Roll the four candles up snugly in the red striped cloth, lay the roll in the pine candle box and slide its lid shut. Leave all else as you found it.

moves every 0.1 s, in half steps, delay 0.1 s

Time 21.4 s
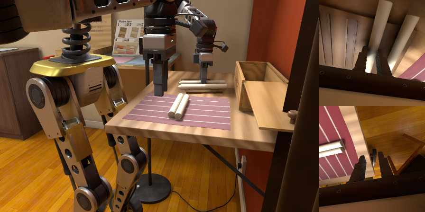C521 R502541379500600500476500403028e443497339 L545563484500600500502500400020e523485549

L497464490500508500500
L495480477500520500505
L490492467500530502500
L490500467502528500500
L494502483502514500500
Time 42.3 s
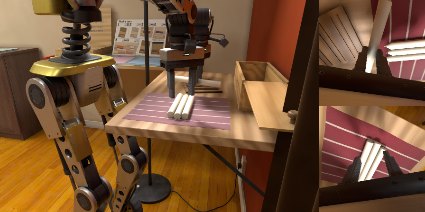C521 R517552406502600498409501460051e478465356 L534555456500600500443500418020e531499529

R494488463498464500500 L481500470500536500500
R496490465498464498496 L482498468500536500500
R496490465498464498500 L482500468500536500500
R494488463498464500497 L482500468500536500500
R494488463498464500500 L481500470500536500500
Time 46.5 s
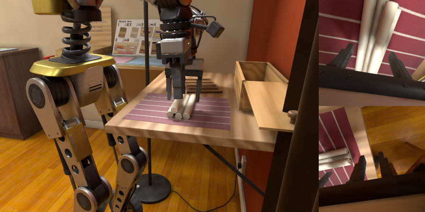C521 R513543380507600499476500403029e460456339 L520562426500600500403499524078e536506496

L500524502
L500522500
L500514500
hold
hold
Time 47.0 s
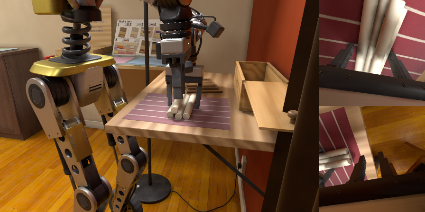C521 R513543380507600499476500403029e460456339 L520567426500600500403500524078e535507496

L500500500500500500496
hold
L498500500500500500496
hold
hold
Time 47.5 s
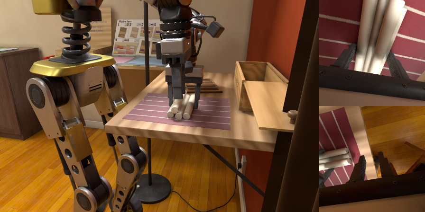C521 R513543380507600499476500403029e460456339 L520567426500600500403500524070e535507496

L500500500500500500496
hold
L498500500500500500496
hold
hold
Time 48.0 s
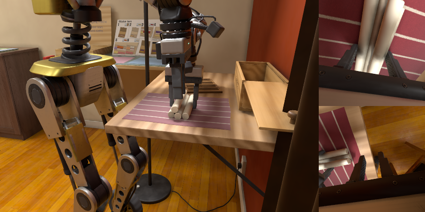C521 R513543380507600499476500403029e460456339 L520567426500600500403500524062e535507496

hold
L500496500500500500512
L500490500
L500468500
L502448500500498500500
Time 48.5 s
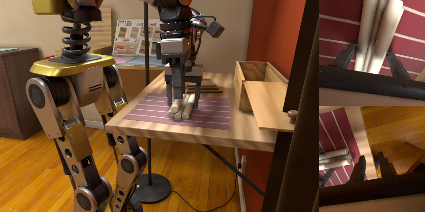C521 R513543380507600499476500403029e460456339 L519566426500600500403500524074e535507496

L506446503498494500500e516476504
L511460505498486498493
L521478507496476498500
L529492509494468497496
L533500512494464497500
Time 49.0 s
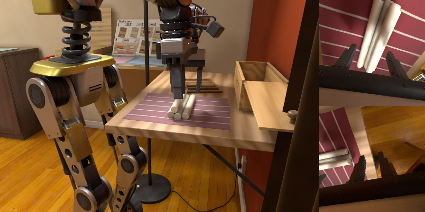C521 R513543380507600499476500403029e460456339 L522555427501600498401501514067e538503498

L533502510496464498495
L533502510496464498500
L533500510494464497496
L533500512495464495500
L533500512495464495496
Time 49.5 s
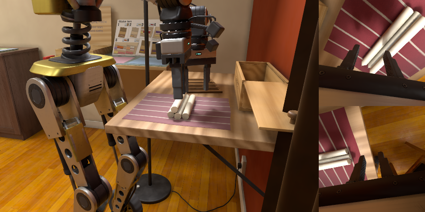C521 R513543380507600499476500403029e460456339 L530555429504600495402503483054e537503504

L533500510494464497500
R504502502 L533500510494464497495
R525510509498500498500 L531500512494464497500
R546518518497500494500 L533500512495466495496
R558520523497500492500 L533502512495466495500
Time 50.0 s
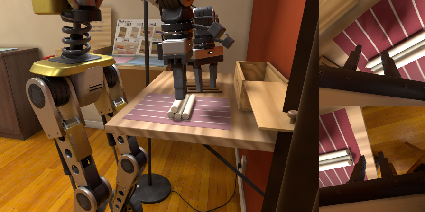C521 R515544381508600498476500403029e461457341 L540555433510599492415505447046e536504509

R560520523499500490500 L533502512494464497495
R560520523497500490500 L533500512494464497500
R558522523497500490500 L533500512496464498496
R558522523497500490500 L533500512496464498500
R558522521499500492500 L533500510494464497496e501498508
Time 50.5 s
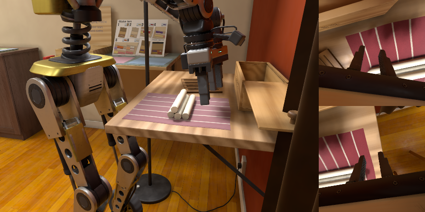C521 R530549386515599496476500403029e472462349 L548555436516598491435504424032e535504512

R556524521499500492500 L533504510495464495500
R554528516499500492500 L533512508495464495500
R545538509499500494500 L530528504494466497500
R536542502498500496500 L528538499496468498500
R520530498 L516526498498480498500
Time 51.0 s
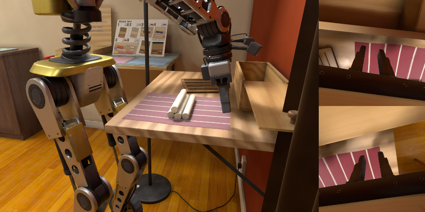C521 R546558392523597494476500403029e480471360 L558558438522597493467501405028e534506513

L506508499
hold
R500498500
R500502500 L498502500
R496518502 L498518500
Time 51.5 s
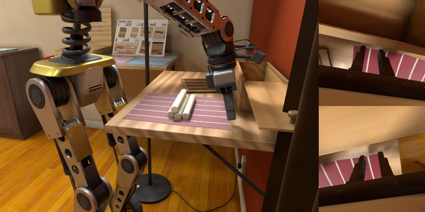C521 R548561392524597494476500403029e481474362 L560562438523597494476500403028e533507512

R492534503 L496534500
R494532501 L496532502
R498522500 L498520500
L500510500
hold
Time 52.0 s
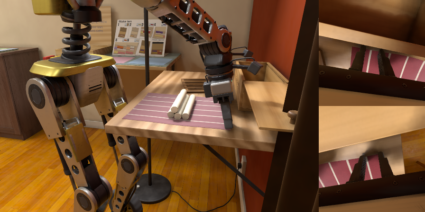C521 R547567392524597494476500403029e481478363 L560567438523597494476500403028e532509512

hold
R500504504 L498506498
R501504506500500500491 L499506494500500500491
R501504508 L497506492
R501504508500500500490 L497506492500500500490
R501504510 L497506492
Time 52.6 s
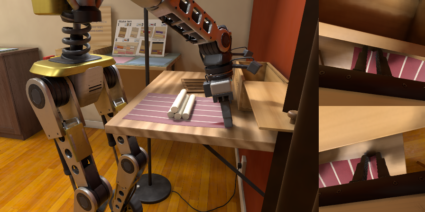C521 R548567393524597494476500403020e481478364 L559567437524597494476500403020e532510511

R503504508500500502495 L499506492500500502493
R501504508500500502495 L499506492500500502493
R502504504 L498506496500500500495
hold
hold
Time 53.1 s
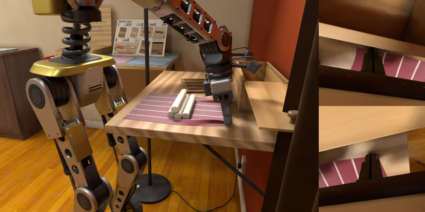C521 R548567395524597494476499403002e482478365 L559568435523597494476500403002e532510509

hold
R498488502 L498490500
R494470503500498498500 L494470501
R485450504499500492500 L486448502499498492500
R475442507498500486500e488442468 L473438505496500485500e506484517
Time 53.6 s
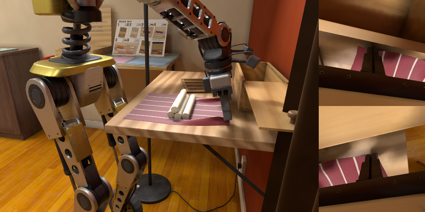C521 R547565395524597494476500403002e482476364 L558565435524597494476500403002e532509509

R467442510496500481500e482440466 L465440508494500481500
R460446511494500479500 L461444509494500479500
R454454513495500477500 L452452512495500477500
R448462512495500477500 L444460514497500477500
R442472513494500479500 L438472515497498477500
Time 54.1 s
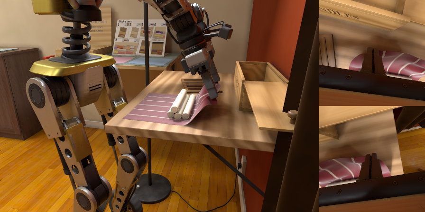C521 R536549398543590490477500403002e477462355 L547548438543590489476499403002e532507515

R438484515494500479500 L436484515495500477500
R438498515495500477500 L436498517495500477500
R438510515494500479500 L436510517494500479500e480526496
R448518514494502481500 L444518514496500481500
R458524511496502483500 L456524511496500483500
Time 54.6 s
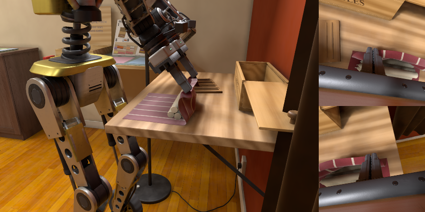C521 R521546402559580486477500403002e473465350 L531546442559580485476500403002e527513515

R469524510498500486500e507532511 L467526506495500487500
R479522508497500490500e525502529 L477524505497500490500
R490514503e525488529 L490514503
R498504500498500498500e513490514
hold
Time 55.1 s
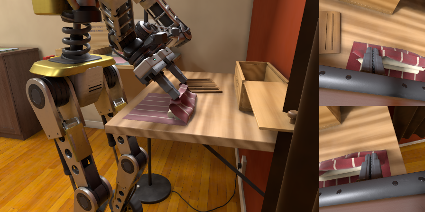C521 R514552404567572483476500403002e476470355 L523551444567572483476500403002e523518514

hold
hold
hold
R498498496500500500513 L498498504500500500513
R495496491500500500528 L497496510500500500529
R493494491e500482498 L499494512
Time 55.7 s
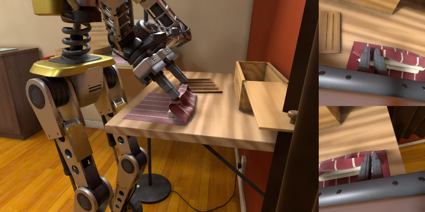C521 R513551403568572483476500403020e476469355 L523551444567572483476500403025e523518515

R493490491e502476500 L499490512
R490480497 L493480509
R488472501 L489472505
R492478501 L492478501
L498492500
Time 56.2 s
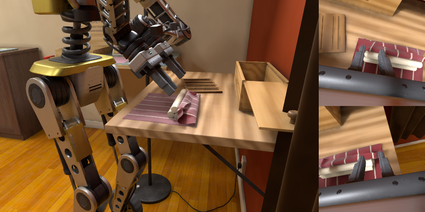C521 R511546402568572483476500403030e476464354 L521546446567572483476500403031e523517516

hold
hold
R504502498505512509500 L506502501503512506503
R506502497510526517503 L510504501507526513505
R510502497512532520500 L512504501508532517500
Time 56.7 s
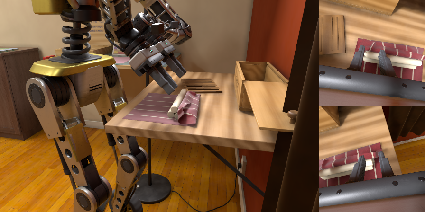C521 R511546402563575481470501405032e476463354 L522546446564575480470501405036e523516517

R508502497512532520500 L510502501508532519500
R506504497512530520500 L510502501508532517500
R506504497512530518503 L510504501508532517505
R508502497512532518500 L508504503508530517500
R508502497512532520500 L510502503508530517500
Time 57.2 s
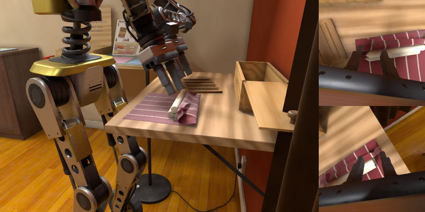C521 R513547401544586475445503416036e476463354 L524547447545584471445501416041e529503528

R506502499512530520500 L510502503508532519500
R506502499512530520500 L509502505508532519505
R508502499510530519500 L509502505508530517500
R508502499510530519504 L509502505508530517500
R506502501512530518500 L507502505510530517500
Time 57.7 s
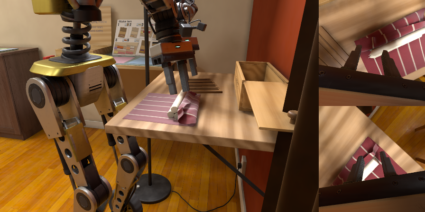C521 R515548401520595475423499436036e477465355 L527548448521592468424495436046e531492535

R506502501512532518500 L508502503508532517504
R506502501512532520500 L508504501508532517500
R506504503512530520500 L506506501508530517500e514490486
R504508502512530520500 L502508496508530517500
R504510502512530518500 L501510492508532517500
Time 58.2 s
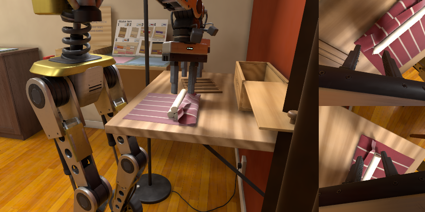C521 R517549401493599485408488463040e478469357 L529549448495596474409485462050e534487535

R504512504512530518500 L501510488508532517500
R504512504510532519500 L501512488510532517500
R504512504510532519500 L501512488510532517500
R503510506512530518500 L501512488508530517500
R503512506512530518500 L501510488508530517500
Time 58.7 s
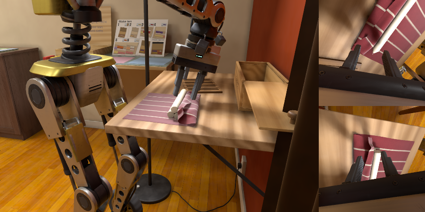C521 R518551402475597498404475487040e479475359 L529551446474596485405472486050e538490525

R505512507512530520500 L499510490508530517500
R503510506512530520500 L501510490508532517500
R503510506512532518500 L503512490508532517500
R505510507510532517500 L503512488508530517500
R505510507510528517500 L503510490508528515500
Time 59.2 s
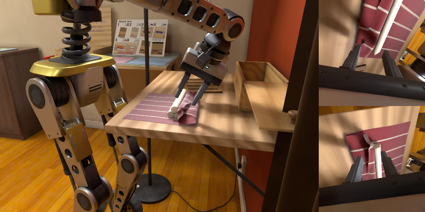C521 R519554404460589521411457513040e479482362 L530555442455589504412455513050e541493512

R504506504507518511500 L501504494505518509500
hold
R500500500
hold
R500502498 L502502500
R500512498 L502512500
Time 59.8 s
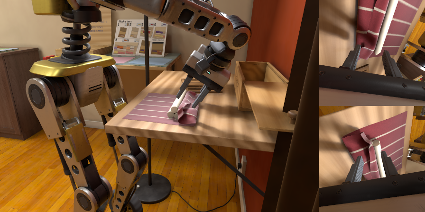C521 R519555405457585529416450521040e480485365 L530556441451586512416450521050e542495504

R502522500 L500522500
R502524500 L500524500e498502496
R500518500 L500518500
R500510500 L498510500
R500504500 L494506499500500500494
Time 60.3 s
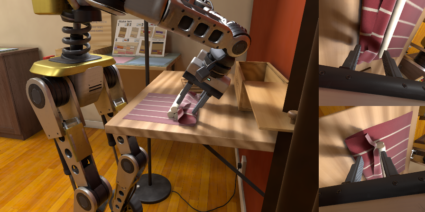C521 R520560405457585528416450521040e480487367 L530560441451586512416450521050e541496503

R500502500 L494502499
R498502500500500500497 L494500501500500500490
R496498502 L494498503
R494496501500500500489 L494498503500500500492
R494494501 L494496501
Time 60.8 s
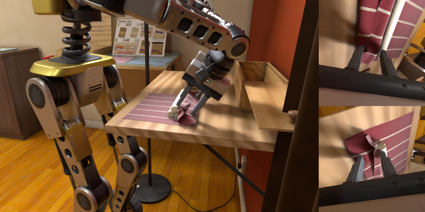C521 R519561405457585528416450521037e480488366 L528561442451586512416450521038e541496504

R492494501500500500492 L492494501500500500490
R492494503 L492494501500500500491
R492496503500500500492 L492496503500500500493
R492494501 L492494503
R490494501 L490494503
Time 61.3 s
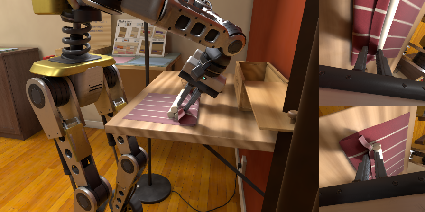C521 R517559405457586528416450521013e478487364 L526559442451587512416450521013e541496505

R494496501
R498498502
L500500500
R500500500500500500487 L500500500500500500494
L500498500500500500494
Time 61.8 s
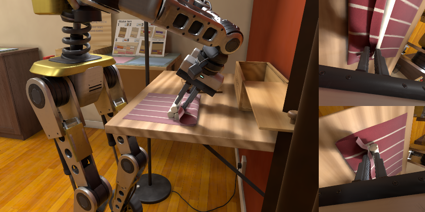C521 R516558406457586528416450521013e478486362 L525559442451587512416450521013e541496506

L500500500500500500495
L500500500
hold
hold
hold
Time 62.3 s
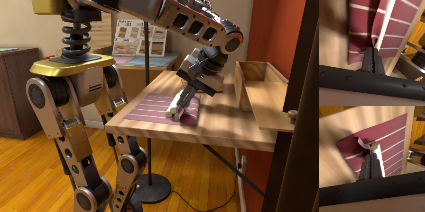C521 R516558406457586528416450521002e478486362 L525558442451587512416450521002e541496506

hold
hold
hold
hold
hold
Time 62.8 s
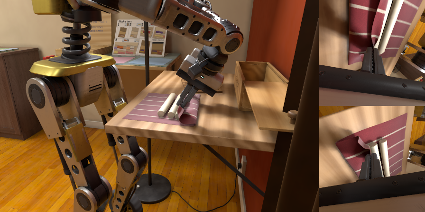C521 R516558406457586528416450521002e478486362 L525558442451587512416450521002e541496506

hold
R504500498500500500512 L500500500487492505500
R508502499500500500526 L500500500473484507500
R510502499 L500500502469482508500
R510502501502500500514 L500498500469482508500
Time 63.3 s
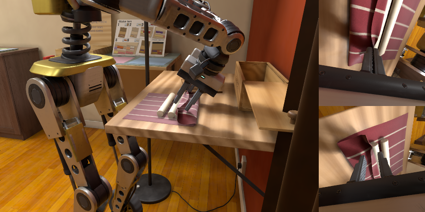C521 R517558405457586528416450521028e478486363 L525559442449586501416450521002e540496511

R511500505 L502498498469482508500
R513500512504502498510 L502498500471482507500
R512498520506504499500 L502498500481488504500
R511498523508504499500
R513500530508506497500 L500500500
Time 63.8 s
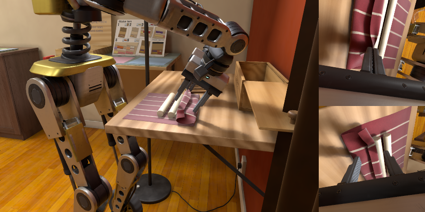C521 R520558408457585532416450521052e480487366 L525558442446579471416450521002e535497525

R512502538508506497500
R509502541508504499500
R509502539508504499500
R509502539508506497500
R510502537508506497500
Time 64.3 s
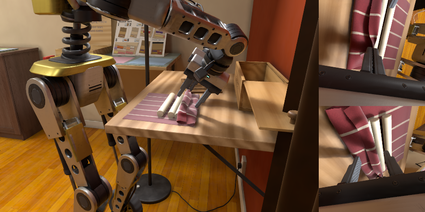C521 R522559416460583539416450520052e481490371 L525558442446579471416450521002e535497525

R505502523
hold
hold
hold
R498500500
R496500502500500500492
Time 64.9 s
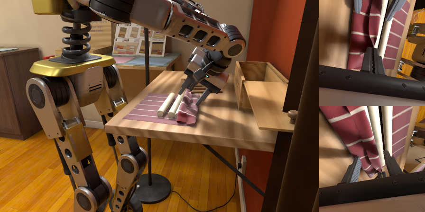C521 R524559423462581544416450521052e481491372 L525558442446579471416450521002e535497525

R494500501
R492498501500500500490
R492498501
R494498501500500500491
R496498502
